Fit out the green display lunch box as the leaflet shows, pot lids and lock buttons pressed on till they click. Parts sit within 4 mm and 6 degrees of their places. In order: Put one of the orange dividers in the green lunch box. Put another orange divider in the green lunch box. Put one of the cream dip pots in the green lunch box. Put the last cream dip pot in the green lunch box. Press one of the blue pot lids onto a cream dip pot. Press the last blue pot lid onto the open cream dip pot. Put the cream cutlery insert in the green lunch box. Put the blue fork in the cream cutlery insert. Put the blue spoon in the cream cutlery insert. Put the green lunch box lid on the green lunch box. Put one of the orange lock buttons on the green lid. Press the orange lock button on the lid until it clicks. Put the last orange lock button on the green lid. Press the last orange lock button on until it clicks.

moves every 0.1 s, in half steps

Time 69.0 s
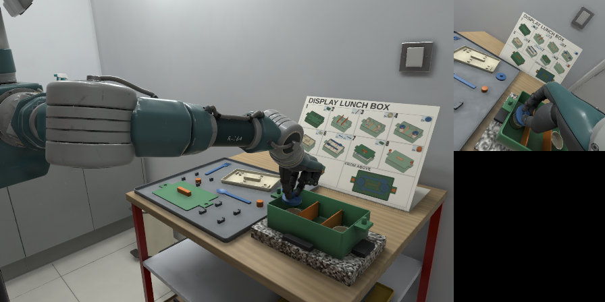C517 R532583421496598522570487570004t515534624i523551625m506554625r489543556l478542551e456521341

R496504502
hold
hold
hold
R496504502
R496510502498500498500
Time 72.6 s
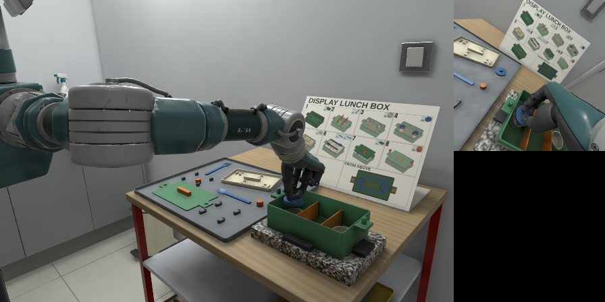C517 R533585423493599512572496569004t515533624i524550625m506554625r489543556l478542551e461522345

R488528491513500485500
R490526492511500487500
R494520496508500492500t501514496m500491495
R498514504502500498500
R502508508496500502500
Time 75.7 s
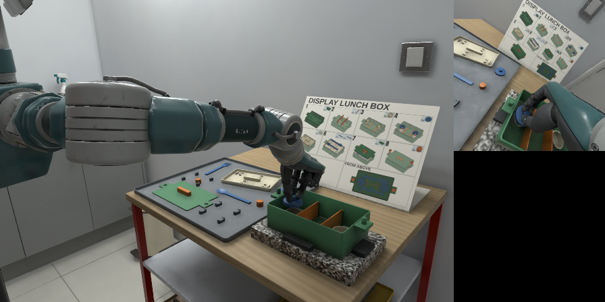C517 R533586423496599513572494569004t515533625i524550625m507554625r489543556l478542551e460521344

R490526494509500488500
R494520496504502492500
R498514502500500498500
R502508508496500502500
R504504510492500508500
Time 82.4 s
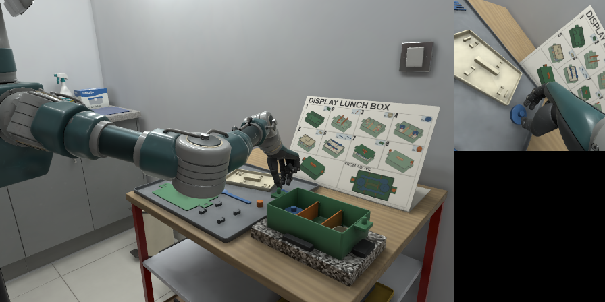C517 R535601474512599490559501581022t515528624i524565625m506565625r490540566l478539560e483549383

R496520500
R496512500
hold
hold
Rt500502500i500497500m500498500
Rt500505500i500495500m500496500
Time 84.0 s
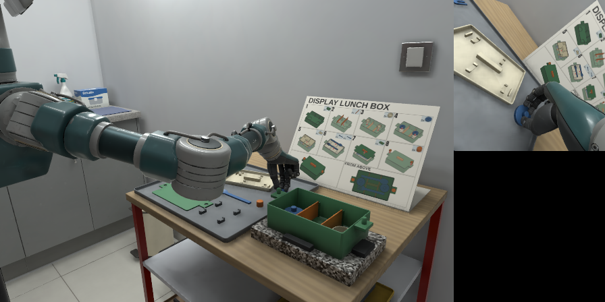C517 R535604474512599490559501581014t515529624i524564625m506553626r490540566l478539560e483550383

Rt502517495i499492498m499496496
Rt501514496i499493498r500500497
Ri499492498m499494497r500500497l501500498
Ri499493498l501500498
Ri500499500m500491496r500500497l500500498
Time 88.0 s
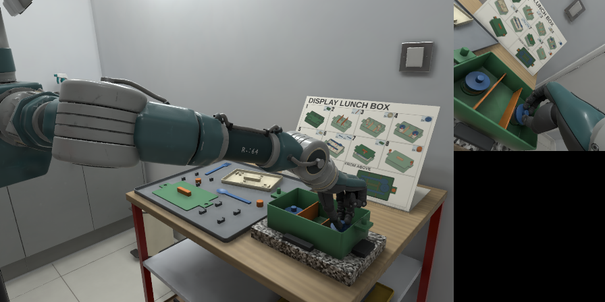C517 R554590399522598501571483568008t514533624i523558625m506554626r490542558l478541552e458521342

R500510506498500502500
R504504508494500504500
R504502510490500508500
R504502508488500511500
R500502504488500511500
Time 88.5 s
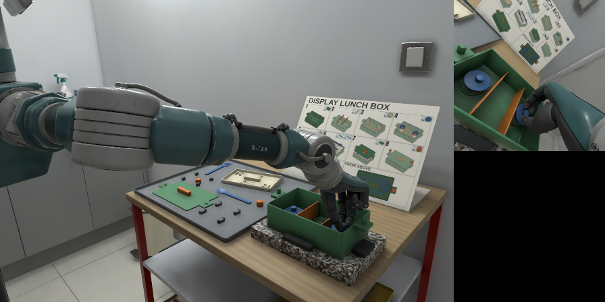C517 R555592400516599494572493569008t515533624i523558625m506554626r490542558l478541552e462523345

R498500502490500508500
R498498502
R498498502498500502500
hold
R496498500
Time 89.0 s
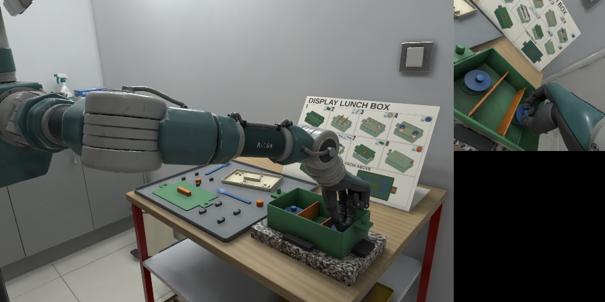C517 R555592401512599491572497569008t515533624i523558625m506554626r490542558l478541552e464524347

hold
hold
R496502500
R496504500
R494510500
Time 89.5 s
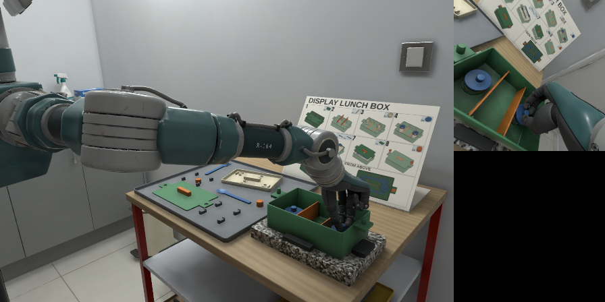C517 R555592400513599491572497569008t515533624i523558625m506554626r490542558l478541552e463524347

R494516500t500507498i500499499m500494497
R492524500t500509498m500493497r500501499l500500499
R492530500498500500500t501510498i500498499
R492532500t502512497r500501498
R494534500t502513496i499497499m499492496
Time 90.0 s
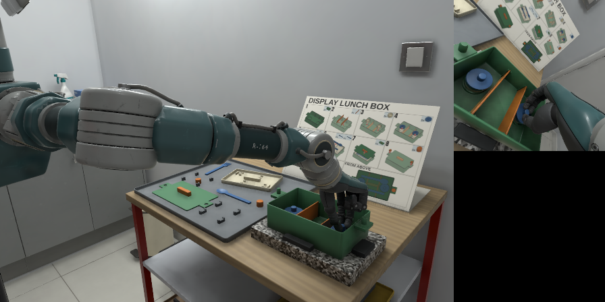C517 R554593400515599491573495569006t514535624i523557624m507555626r490543557l478541551e463524347

R496534500498500504500t502513496
hold
R496534502
hold
Rt503517494i500495498m499488494
R496530502t505531485i498488495m498481489r500500501l501500501
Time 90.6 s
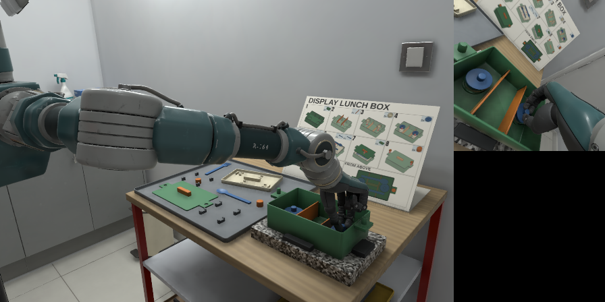C517 R555593400514599491573496568005t514536623i523556624m507555626r490543556l478541551e464524347

R496524502t508544473i497480491m497474484
R496516502500498500500t508543473i497481491m497474484
R498504502t508543473r500500499l500500499
R498500502i499480490
R498496504500500500500t505535482i502482492m499481489
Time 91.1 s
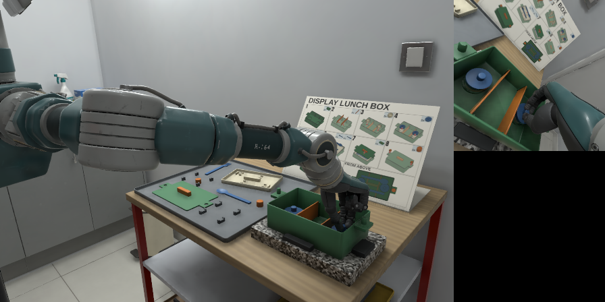C517 R555593400514599491572496569002t516537623i522556624m506554626r490543556l478541551e463524347

Rt501513496i500494498m500493497r500500501l500500501
Rt497498500i495501500m500502500r500500501
Rt497497500i494503500m500503500
Rt498498500i497502500m500503500
Rt499499500i498502500m500503500
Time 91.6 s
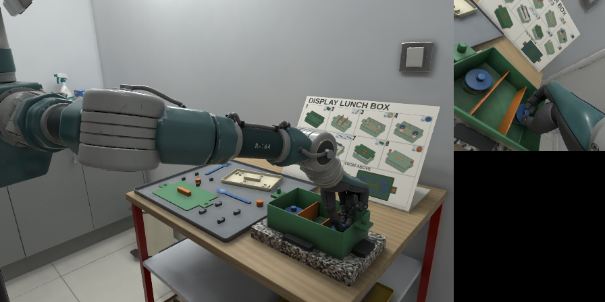C517 R555592400514599491572496569009t514533623i519559624m506557626r490543557l478541552e463524346

Rt500496500i499506500m500507500r500500501l501500501
Rt500495501i502507501m500510500r500500503l500500503
Rt501495501m501507500r500498506l501498505
Ri503502501l500499503
R496498500i503499501r500499502
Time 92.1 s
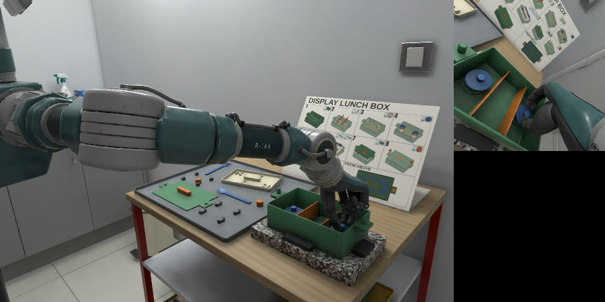C517 R555592401514599491572496569022t515529624i521566625m506565626r490541563l478540556e463524346

R496490500r500500502l500500502
R496478500i502499500r500500502
R496454502
R492438510t500499500i500502500m500501500r500500502l500500501
R482442535500498498500i500502500r500499501
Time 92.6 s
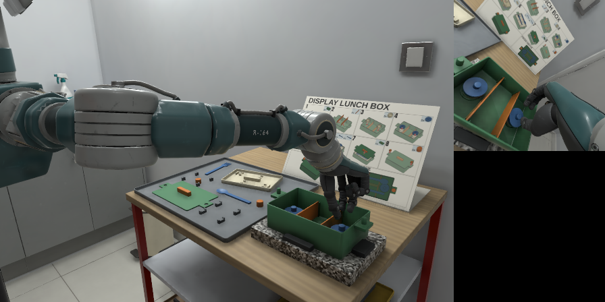C517 R554583402514599491572496569023t515527624i523565626m507566626r490541565l478540558e462523345

R471462563498494498500
R462482588498492500500l501499501
R457494600498492500500
R455500602498492500500
R455500602496492498500
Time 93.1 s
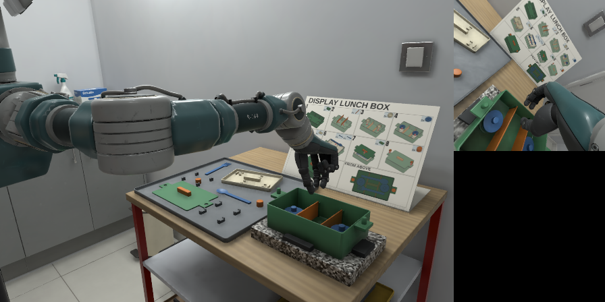C517 R545580425515598490567497574024t515527624i524566625m507566626r490540566l479539559e466525349

R455500602498492498500
R453498604498490498500
R453498602498490500500
R455498602498492500500
R455500602498492500500
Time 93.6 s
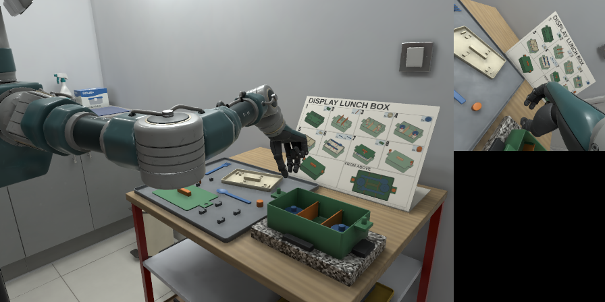C517 R534580451517598489562498579024t515527624i524566625m507566626r490540566l479539559e475535361

R455500602498492498500
R455498600496492498500e533530572
R455498600496492498500
R453496602498490498500
R453502602498490498500
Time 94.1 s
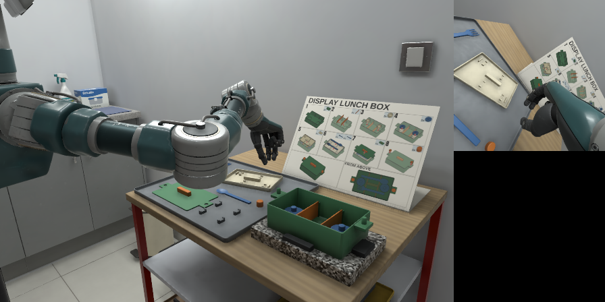C517 R524580477519598488555499583024t515527624i524566625m507566626r490540566l479539559e483543380

R457510596498492498500
R458522590498494498500
R464544580498494498500
R469562568498494498500
R476560547
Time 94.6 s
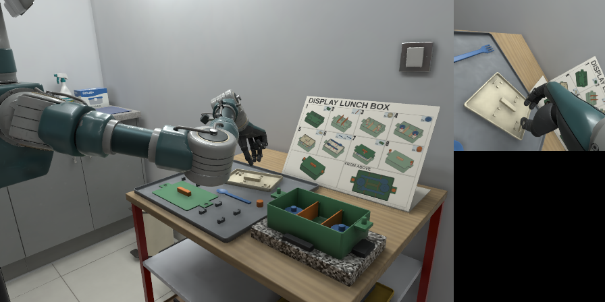C517 R515590498520597487551501586024t515527624i524566625m507566626r490540566l479539559e486551400

R483540531500496500500
R491520514
hold
R496500500502500498500
hold
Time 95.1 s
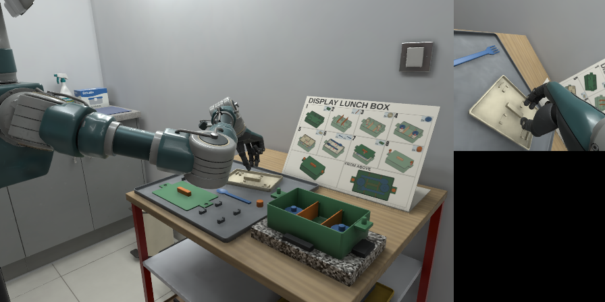C517 R514594501521597487550500587024t515527624i524566625m507566626r490540566l479539559e485554403

hold
R498506502
R498518506
R498534508
R500542508
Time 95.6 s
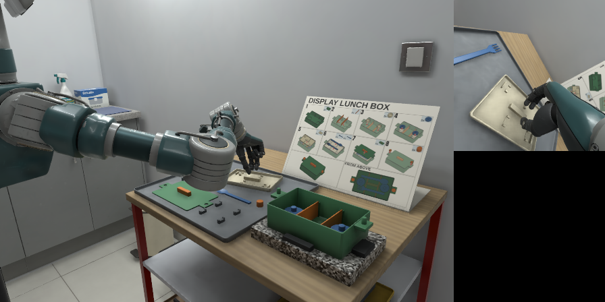C517 R514599502521597488550500587024t515527624i524566625m507566626r490540566l479539559e485555404

R500540506
R498530504
R496520500
R496512500
hold
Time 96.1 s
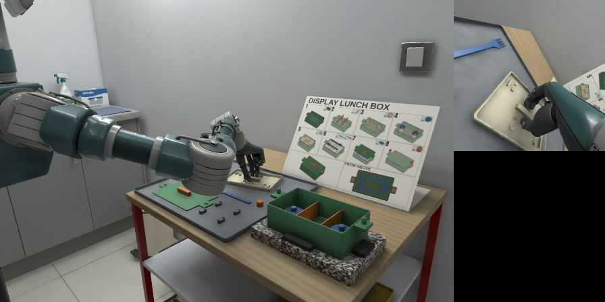C517 R514605503521597488550500587024t515527624i523566625m507566626r490540566l479539559e484558405

hold
Rt500503500i500498500m500496500
Rt500505500i500496500m500494500
Rt500505500i500496500
Rt500505500i500495500m500494500
Rt500504500i500495500m500494500
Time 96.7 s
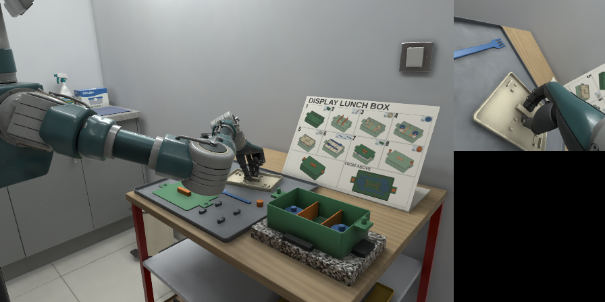C517 R514605503521597488550500587014t515532624i523562625m507560626r490540566l479539559e484558405

Rt500504500i500495500m500494500
R498504498t500499500i500495500m500494500
Ri500495500m500499499
Ri500494500
Ri500494500
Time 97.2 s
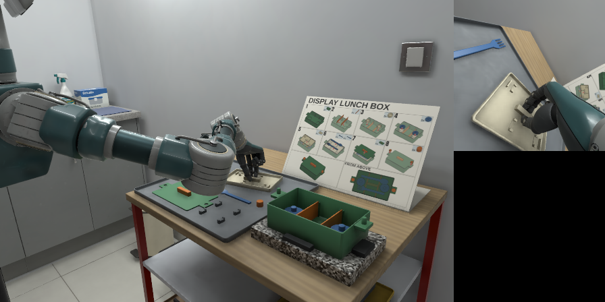C517 R514605503521597488550500587010t515531625i523556626m507556626r490540566l479539559e484558405

Rt500506499i500498499m499496499
Rt501513497i499496498m499493498r500501498l500500498
Rt502520493i498494496m499491496r500500497
Rt502520493i498492496m500491496l501500497
Rr500500497
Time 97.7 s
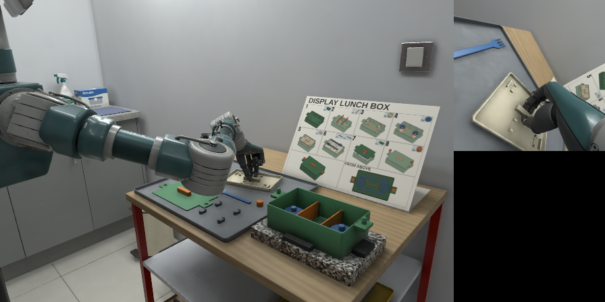C517 R514605503521597488550500587007t515533624i523555625m506554625r490540563l479539557e484558405

Rm499491496r500500497l501501497
hold
Rr500500497l500500498
Rl500500498
R496502498
R496496498r500501498l500501498
R498486498
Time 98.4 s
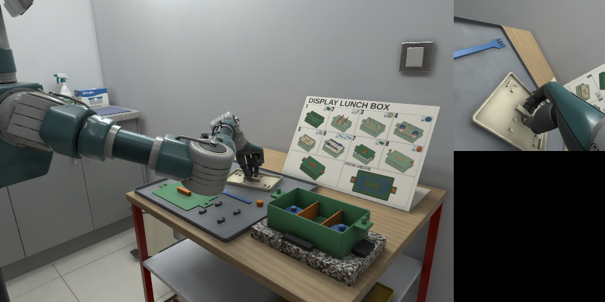C517 R514605503521597488550500587007t515533624i523555625m506554625r490540559l479540553e484558405

R500462494t501516495i499493498r500501498e506478496
R500436490t501513496i499494498m500493497r499501498l500501499
R501414484t500514496i499493498m500492496
R503402478500502500500r499501499
R509398472500504500500t501516495i498492497m499491496r500502499
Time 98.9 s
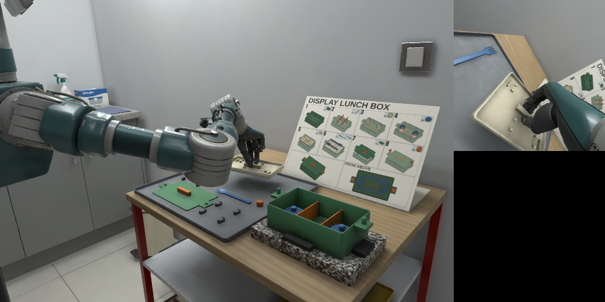C517 R515589500521597488550500587007t515532625i524555626m507554626r490541556l478541551e486552402

R510406465500504500500t501518494i498492497m499490495
R517434445500506500500t501519494
R522462425498506500500
R528484407498508502500
R531494400500510500500
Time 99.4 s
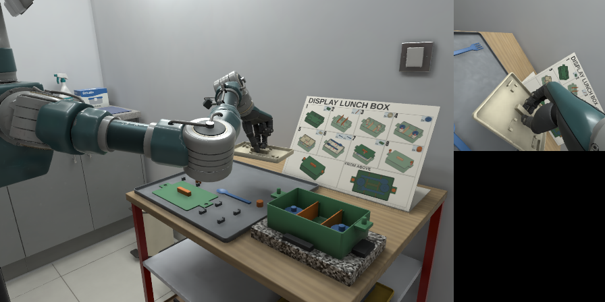C517 R520574484520597486554501584007t515533625i523555626m506554626r490543556l478541551e486545390

R533498398500510500500
R531500398500510500500
R531498398500510500500t500514496i499494498m499493497
R531498398498510500500
R531498398498510500500
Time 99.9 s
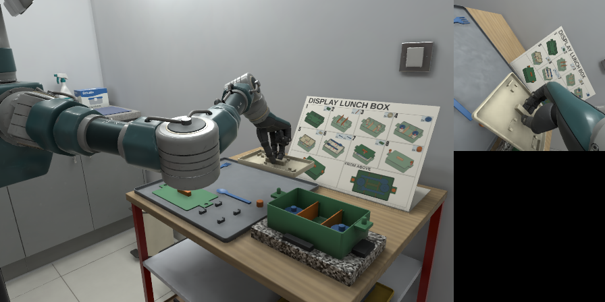C517 R529574458519597484562501579007t515532625i524555626m506554626r490543556l478541551e479538368

R533498398500510500500m500492496
R533498396500510500500
R533498396500510500500
R531498398500510500500
R531500400500510500500e460470452
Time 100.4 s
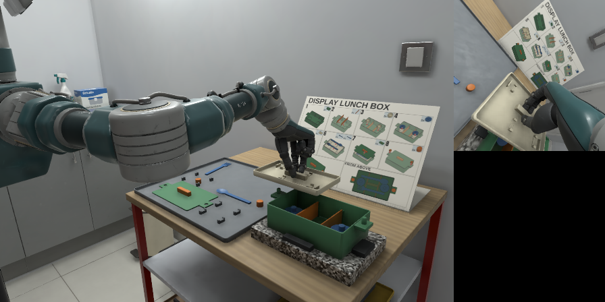C517 R538575432517597483568501573007t515532625i524555626m507554626r490543556l478541551e469528352

R530508404500508500500e466478464
R528516413500508500500
R519524435500506500500
R510526461498504500500
R503518484
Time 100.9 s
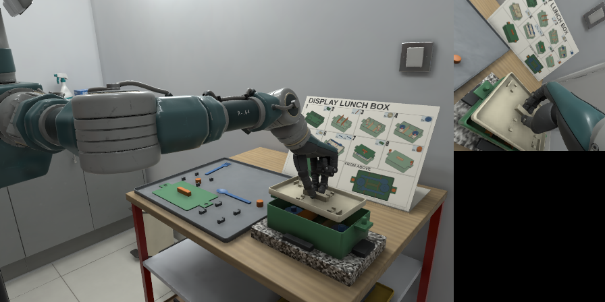C517 R544579413516597482572501569007t515532625i524555626m507554626r490543556l478541551e462523345

hold
R496498500
hold
hold
R496500500502500498500
R496502500502498496500
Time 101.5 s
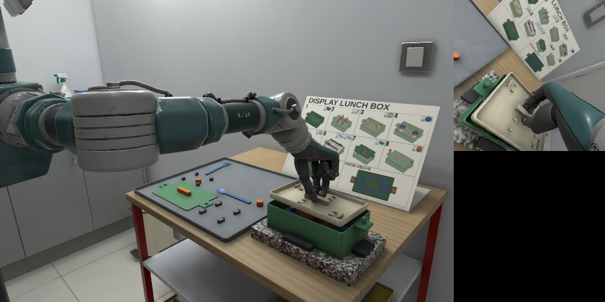C517 R544581412516597482573501569007t515532625i524555626m507554626r490543556l478541551e462523345

R496506500500498494500
R496510500498498494500
R496512502500498496500
R496510500
R496508500
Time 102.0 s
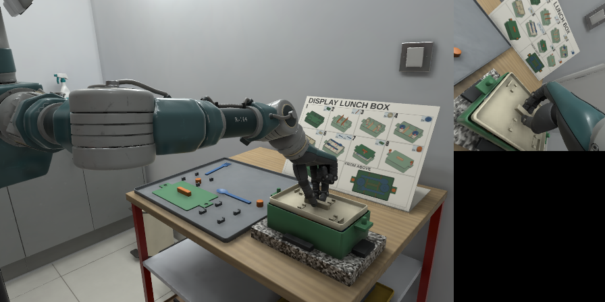C517 R544583412520596482571498570007t515532625i524555626m507554626r490543556l478541551e461523345

hold
R496502500
hold
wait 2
R498500500t501514496m499491495
R498504500
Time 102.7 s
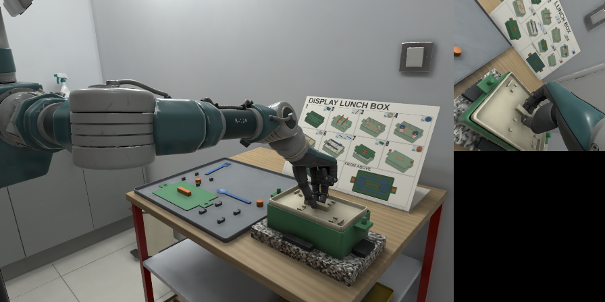C517 R544584412520596482571498570007t515532625i524555626m507554626r490543556l478541551e461523345

R498510500
R498514500
R498512500
R498506500
R496502500500500500500
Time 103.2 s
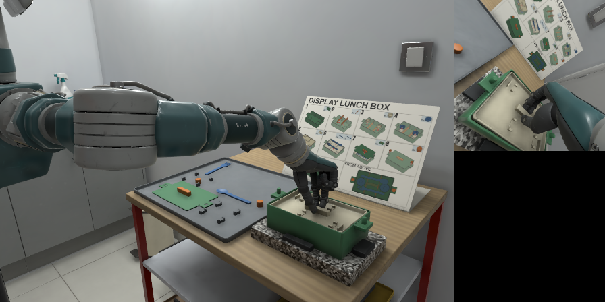C517 R545587412520596482571499570007t516532625i524555626m507554625r490543556l478541551e462523345

hold
R496498500
hold
Rt500511497i499496499m499494497
Rt500504499i500499499m500498499
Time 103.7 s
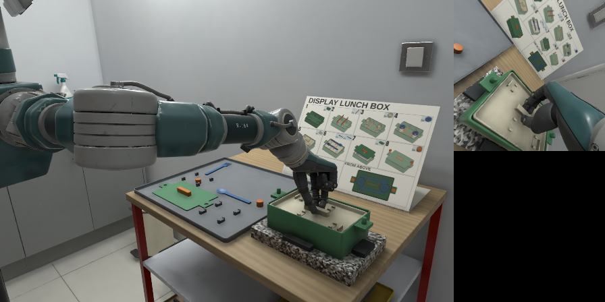C517 R544587412520596482571499570007t516532625i524555626m507554625r490543556l478541551e462523345

Rt500499500i500501500m500501500
Rt500499500i500501500m500501500
Rt500498500i500502500m500502500
Rt500498500i500502500m500502500
Rt500495500i500507500m500507500r500499501l500499501
Ri500508500m500509500r500499502l500499504
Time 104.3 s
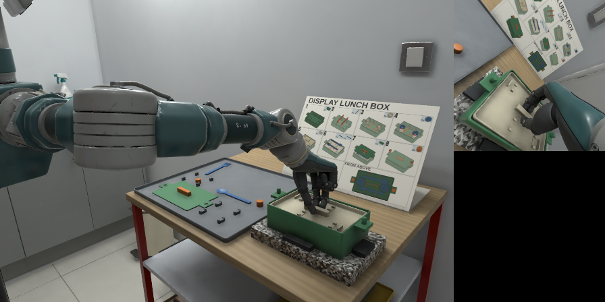C517 R544587412520596482571499570015t516528625i524559626m507558626r490543556l478541551e462523345

Rt500499500m499507500r500498506l500499503
Rt500502500r500499504l501499506
Rr500497504
R498492500r500498503l501499504
R498482500r500499503l500500502
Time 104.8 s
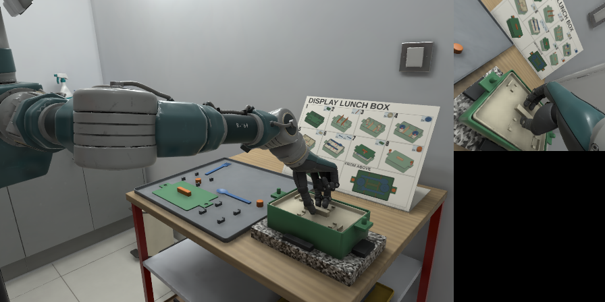C517 R544587412520596482571499570022t516528625i524565626m506565626r490539562l479539558e462523345

R496464500r500500502
R496452500r500500502l500500501
R496454500r500500502
R496464500r500501501
R496480500r500501501
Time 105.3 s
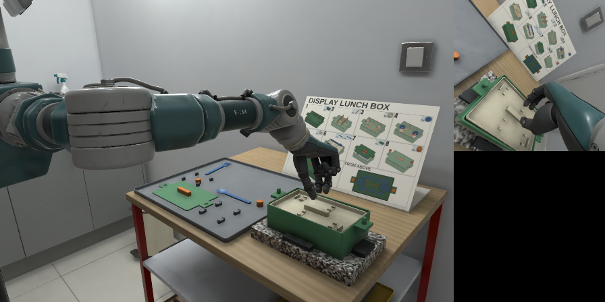C517 R544577412520596482571498570022t516528625i524565626m506565626r490539565l478539560e461522344

hold
hold
hold
Rt499496500i500506501m500496497
Rt499484502i498519503m499485485
Rt499470501i497532501m499479468
